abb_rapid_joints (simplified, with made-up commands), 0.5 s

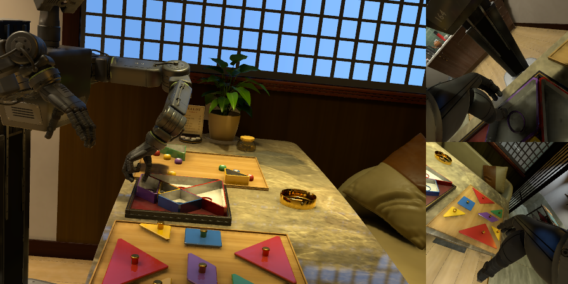R joints -64 73 93 124 88 -81 18, 365 -441 263, 0 0 -100, 100 0 0, 81, tips 13 -10 103, 18 89 104, 3 90 105, -11 90 102, -24 88 86. L joints 93 13 -110 93 126 -72 -98, 370 -24 57, 7 1 -100, 97 23 7, 24, tips 13 -21 104, 20 -58 105, 5 -58 105, -8 -34 55, -18 -33 50. Torso joints 622. Base. Camera 881 -1416 539, -20 95 -23, 97 23 10
T_ROB_R: MoveAbsJ [-64.4,72.9,92.7,124.5,88.2,-81.4,17.6], v10, fine, tool0;
T_ROB_R: g_MoveTo 80.6;
T_ROB_R: Set_thumb [12.5,-10.4,103.3];
T_ROB_R: Set_index [17.7,89.0,104.3];
T_ROB_R: Set_middle [3.3,89.6,105.3];
T_ROB_R: Set_ring [-10.5,89.9,102.2];
T_ROB_R: Set_little [-23.7,87.8,85.8];
T_ROB_L: MoveAbsJ [92.6,12.7,-109.7,93.2,126.4,-71.9,-98.4], v10, fine, tool0;
T_ROB_L: g_MoveTo 24.0;
T_ROB_L: Set_thumb [13.0,-21.0,104.4];
T_ROB_L: Set_index [19.7,-57.6,105.3];
T_ROB_L: Set_middle [5.3,-57.6,105.4];
T_ROB_L: Set_ring [-8.2,-34.1,55.2];
T_ROB_L: Set_little [-17.8,-32.9,49.9];
Set_torso [621.8];
Set_base [0.0,0.0,0.0];

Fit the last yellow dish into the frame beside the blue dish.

T_ROB_L: MoveAbsJ [99.7,12.8,-110.6,95.0,133.0,-72.5,-98.7], v100, fine, tool0;
T_ROB_L: g_MoveTo 24.2;
T_ROB_L: Set_thumb [12.9,-20.3,104.3];
T_ROB_L: Set_index [19.6,-57.6,105.3];
T_ROB_L: Set_middle [5.3,-57.2,105.3];
T_ROB_L: Set_little [-17.6,-32.9,50.5];
Set_base [-0.2,0.1,0.0];
